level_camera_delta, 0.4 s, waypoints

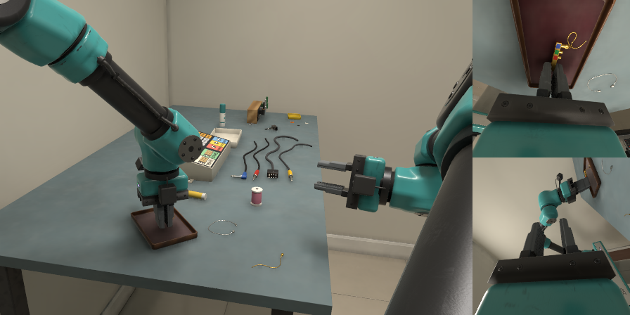R 175 271 660, -93 0 37, -9 97 -23, 30. L -140 404 711, 0 100 0, 90 0 43, 6. Camera 437, 1 34 94, 100 -4 0

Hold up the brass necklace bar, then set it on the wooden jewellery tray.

R500500500 L496504498500500500495
